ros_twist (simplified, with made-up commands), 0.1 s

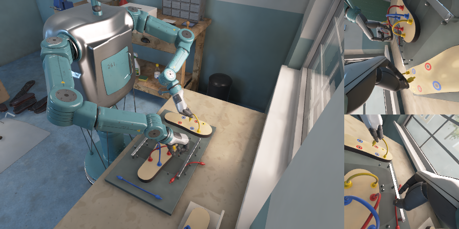R 578 -201 98, 0 0 -100, 71 70 0, 9, tips 15 30 125, 15 64 125, 7 43 74. L 531 44 99, 53 38 -75, -53 85 6, 0, tips 15 -37 126, 17 -52 126, 7 -45 63. Base. Camera 806 -745 817, -33 68 -65, 89 46 3

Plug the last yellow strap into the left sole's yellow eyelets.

right_twist: {linear: {x: 0.000, y: 0.000, z: 0.000}, angular: {x: 0.00, y: 0.00, z: 0.00}}
right_gripper: {position: 0.008}
right_thumb: {thumb_x: 0.000, thumb_y: 0.000, thumb_z: 0.000}
right_index: {index_x: 0.000, index_y: 0.000, index_z: 0.000}
right_middle: {middle_x: 0.000, middle_y: 0.000, middle_z: 0.000}
left_twist: {linear: {x: 0.081, y: 0.063, z: 0.001}, angular: {x: 0.27, y: -0.44, z: -0.41}}
left_gripper: {position: 0.000}
left_thumb: {thumb_x: 0.000, thumb_y: 0.000, thumb_z: 0.000}
left_index: {index_x: 0.000, index_y: 0.000, index_z: 0.000}
left_middle: {middle_x: 0.000, middle_y: 0.000, middle_z: 0.000}
cmd_vel: {linear: {x: 0.000, y: 0.000}, angular: {z: 0.00}}
